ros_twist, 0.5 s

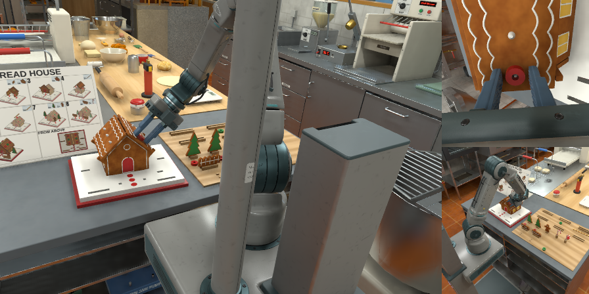R 484 113 138, 5 71 -71, -4 -70 -71, 33. Base. Camera -429 406 603, 75 -47 -46, -50 -87 8

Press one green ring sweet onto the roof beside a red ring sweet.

twist: {linear: {x: 0.018, y: -0.073, z: 0.042}, angular: {x: -0.08, y: 0.00, z: 0.00}}
gripper: {position: 0.033}
cmd_vel: {linear: {x: 0.000, y: 0.000}, angular: {z: 0.000}}
